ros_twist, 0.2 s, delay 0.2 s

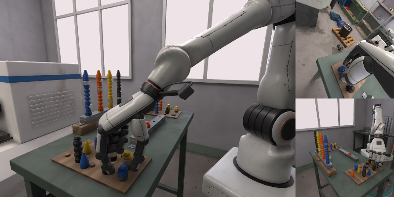R 276 439 864, -1 0 -100, 50 87 0, 19, tips 21 37 176, 22 95 178, 9 61 105, -14 57 93, -31 55 85. Base. Camera -11 609 1108, 73 -65 -20, -66 -75 1

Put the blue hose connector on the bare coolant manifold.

twist: {linear: {x: 0.000, y: 0.000, z: 0.000}, angular: {x: 0.00, y: 0.00, z: 0.00}}
gripper: {position: 0.011}
thumb: {thumb_x: 0.001, thumb_y: 0.011, thumb_z: 0.000}
index: {index_x: 0.007, index_y: -0.015, index_z: 0.001}
middle: {middle_x: 0.000, middle_y: 0.000, middle_z: 0.000}
ring: {ring_x: 0.000, ring_y: 0.000, ring_z: 0.000}
little: {little_x: 0.000, little_y: 0.000, little_z: 0.000}
cmd_vel: {linear: {x: 0.000, y: 0.000}, angular: {z: 0.00}}
